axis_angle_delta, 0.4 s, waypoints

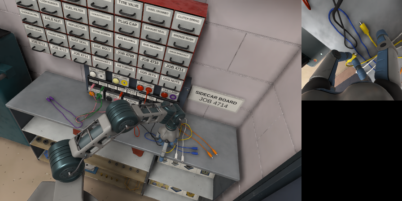R 558 -253 743, 0 -1 -100, 6 -100 1, 6, tips 0 -12 157, 98 0 156, 0 14 158, -97 0 156. Base. Camera -59 -232 1644, 70 12 -70, 30 -94 14

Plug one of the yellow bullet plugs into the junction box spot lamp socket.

position: -0.9 0.3 -2.2; rotation: -0.01 0.00 -1.00 4.8; gripper: 0.0; thumb: 0.0 1.2 -0.6; index: 0.0 0.0 0.0; middle: 0.0 -1.9 -1.1; ring: 0.0 0.0 0.0
base: 0.0 0.0 0.0
